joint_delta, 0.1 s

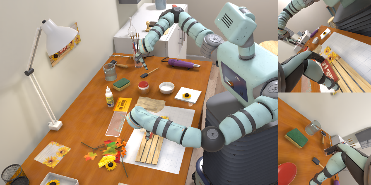R joints 109 105 -100 122 112 -122 154, 424 -478 152, -17 -3 -99, 22 -98 0, 81, tips 12 -10 103, 18 89 104, 3 89 105. L joints 89 28 -56 61 141 -105 -43, 555 -8 90, 0 0 -100, 57 82 0, 73, tips 13 3 105, 17 -82 106, 3 -83 106. Torso joints 144. Base. Camera 802 795 959, -21 -77 -61, -94 32 -9

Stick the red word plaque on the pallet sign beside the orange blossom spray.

R500499500499500500500500t500500500i500500500m500500500 L494499500500494503495485t500493501i500506501m500502500 B500500500
